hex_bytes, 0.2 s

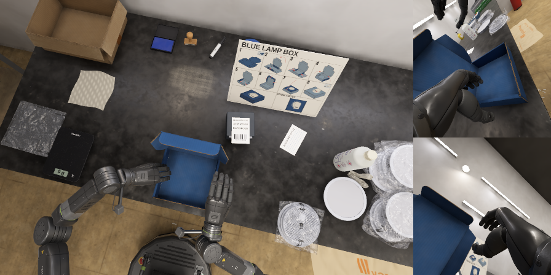R 38 845 52, 19 36 91, 7 -93 36, 47, tips 15 15 124, 21 76 125, 4 77 125, -12 78 122, -27 81 109. L -196 1006 70, 10 99 11, -98 11 -13, 78, tips 15 0 125, 21 -93 125, 4 -93 125, -12 -94 122, -27 -92 108. Base. Camera 1113, 0 97 23, 100 0 0

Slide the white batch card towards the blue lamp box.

62372C83099481D7DE98C80181F8008007DB8008007D88008007D98008007E47FF81F8C77799047A669B302800800800800800800800800800800800800800800800800800800
